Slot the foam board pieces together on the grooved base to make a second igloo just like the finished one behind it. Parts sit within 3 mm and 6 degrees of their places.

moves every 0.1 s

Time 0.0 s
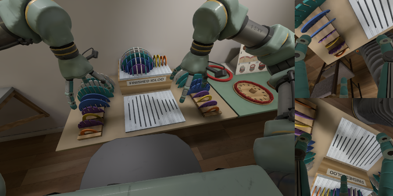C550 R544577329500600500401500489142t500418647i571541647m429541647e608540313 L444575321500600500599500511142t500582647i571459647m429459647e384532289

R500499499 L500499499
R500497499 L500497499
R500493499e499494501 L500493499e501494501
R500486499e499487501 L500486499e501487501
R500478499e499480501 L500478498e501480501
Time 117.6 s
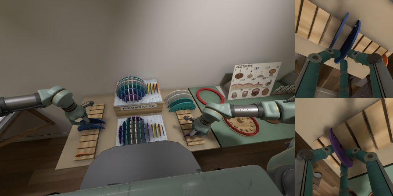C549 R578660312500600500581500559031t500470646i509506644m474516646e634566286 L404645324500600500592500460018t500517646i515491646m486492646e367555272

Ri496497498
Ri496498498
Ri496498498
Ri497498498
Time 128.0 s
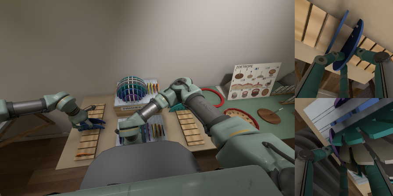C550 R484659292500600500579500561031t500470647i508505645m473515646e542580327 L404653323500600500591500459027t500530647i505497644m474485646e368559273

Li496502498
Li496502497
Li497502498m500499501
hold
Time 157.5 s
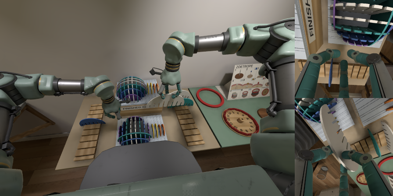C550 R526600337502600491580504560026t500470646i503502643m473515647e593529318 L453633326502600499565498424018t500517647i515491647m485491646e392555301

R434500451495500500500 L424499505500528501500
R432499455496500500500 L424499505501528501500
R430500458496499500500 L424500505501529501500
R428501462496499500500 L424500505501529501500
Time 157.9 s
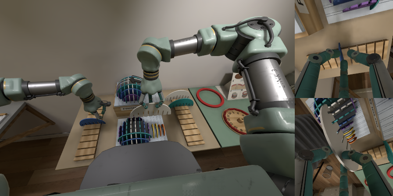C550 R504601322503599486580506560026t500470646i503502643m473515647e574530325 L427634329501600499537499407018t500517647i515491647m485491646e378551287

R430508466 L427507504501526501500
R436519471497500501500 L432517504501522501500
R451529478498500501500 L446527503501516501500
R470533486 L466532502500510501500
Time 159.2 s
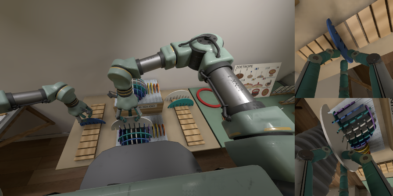C550 R481613312502598483580509560026t500470646i503502643m473515647e548540329 L403646331500600500512500401018t500517647i515491647m485492646e371556276

R504499500 L504498499
hold
hold
hold
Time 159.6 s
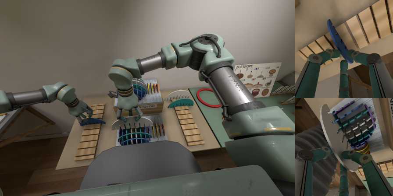C550 R481613313502598483580509560026t500470646i503502643m473515647e549540329 L404646331500600500512500401018t500517647i515491647m485492646e370556276

hold
Lt500493500i511494500m489493500
hold
Li510495500
hold
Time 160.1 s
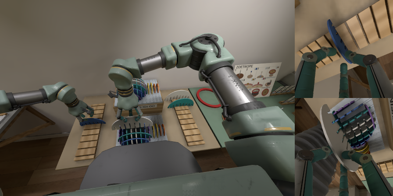C550 R482613313502598483580509560026t500470646i503502643m473515647e549540329 L404646331500600500512500401029t500511647i524486647m475486646e371556276

Li502499500
hold
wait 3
R501503498502500500500 L501503500501501500500
R502508498503500499500 L501508501
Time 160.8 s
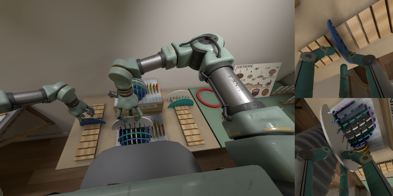C550 R481613313502599483580508560026t500470646i503502643m473515647e549540329 L404646331500600500511500401031t500510647i526485647m474485646e371556276

R502517498503500499500 L501515501
R501525498 L501518501
R501530498 L501516499
R501533499 L501511498
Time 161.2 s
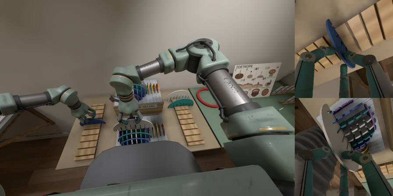C550 R482621312503599486580506560026t500470646i503502643m473515647e547544330 L404652331500600500511500401031t500510647i526485647m474485646e372559278

R501533499
R502533499 L501501498
R501532498
R502533498
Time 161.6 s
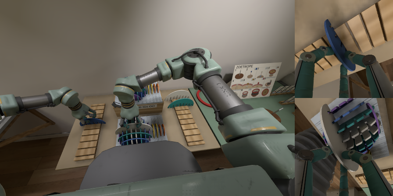C550 R482632312503599486580506560026t500470646i503502643m473515647e546552330 L404654331500600500511500401031t500510647i526485647m474485646e372560278

R501533499
R501532499 L501499499
R501525499
R501517499
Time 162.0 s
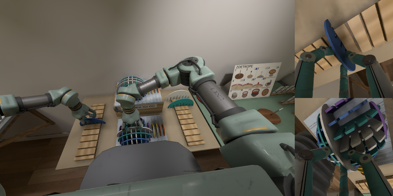C550 R482643312503599485580506560026t500470646i503502643m473515647e545560330 L404654331500600500511500401031t500510647i526485647m474485646e372560278

hold
hold
hold
hold
Rt500499501i504502502m501499500
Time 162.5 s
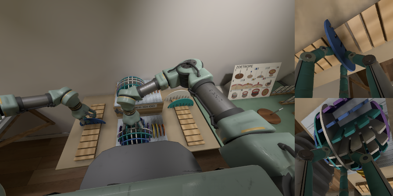C550 R482646312503599486580506560026t500470646i503502643m473515647e545561330 L404654331500600500511500401031t500510647i526485647m474485646e371560278

hold
Ri504502502m502499499
Ri504502502m501500499
Ri502501501
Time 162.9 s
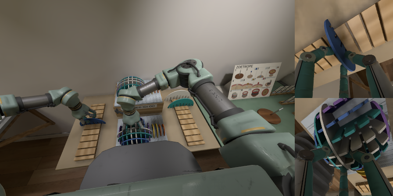C550 R482646312503599486580506560030t500469647i507504646m474514646e545561330 L404654331500600500511500401031t500510647i526485647m474485646e372560278

Rm499501501
Rm499501501
hold
hold
Lt500493496
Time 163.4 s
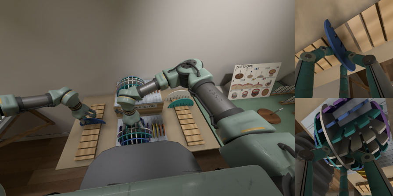C550 R482646312503599486580506560031t500469647i508504646m473515647e545561330 L404654331500600500511500401031t500510647i526485647m474485646e372560278

hold
Lt500493496
Lt500495498
hold
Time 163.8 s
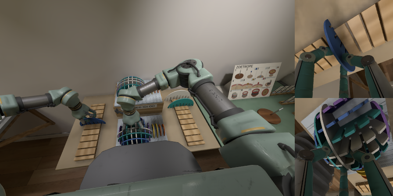C550 R482646312503599486580506560031t500469647i508504646m473515647e545561330 L404654331500600500511500401027t500503643i526484647m474484646e372560278

Lm500501500
Ri501501501 Li500502500m500502501
Li500503500m500503501
Li500504500m500504500
hold
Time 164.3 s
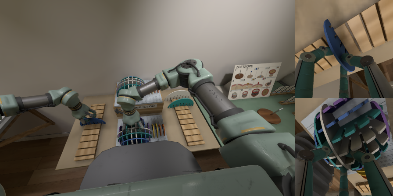C550 R482646312503599486580506560031t500469647i508505647m473515647e545561330 L404654331500600500511500401026t500503643i526485647m474485647e372560278

hold
R502490498 L501491499
R502480498 L501484499
R506469500 L502472499
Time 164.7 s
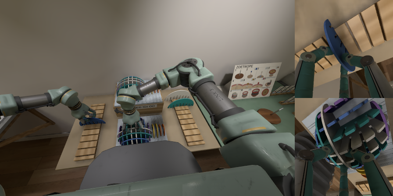C550 R482643312503599486580506560031t500469647i508505647m473515647e545560330 L403652331500600500511500401026t500503644i526485647m474485647e371559277

R514463504 L504462498
R531469513501500500500 L510452498501500500500
R547479523 L518445498
R560490531502500501500 L531446498502500500500
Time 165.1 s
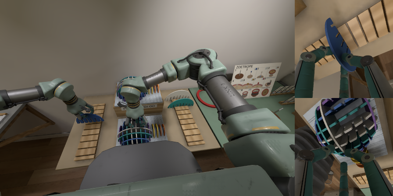C550 R490633316503599487580506560031t500469647i508505647m473515647e555551331 L406638331500600501511501401026t500503644i526485647m474486647e370552275

R567496536502500501500 L542450498503500500500
R568499539503500501500 L551460498503500501500
R566499542503500500500 L557468498503500501500
R564499544503500500500 L561477498503500501500
